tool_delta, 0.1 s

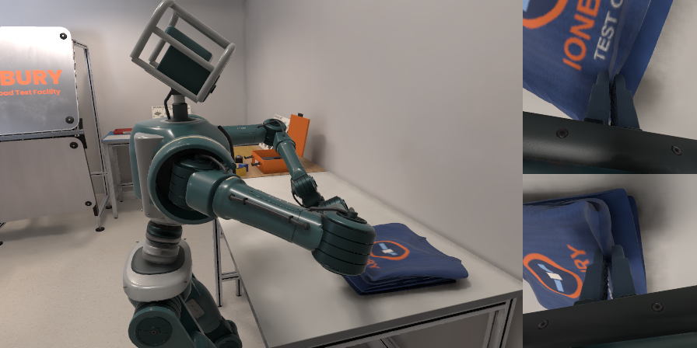R 261 506 815, 41 88 23, -87 46 -20, 7. L 228 507 964, 48 88 1, -85 46 -25, 5. Base. Camera 581, 0 28 96, 100 1 0

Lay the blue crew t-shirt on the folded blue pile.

R500500500499499500526 L500500500500500500528 B500500500
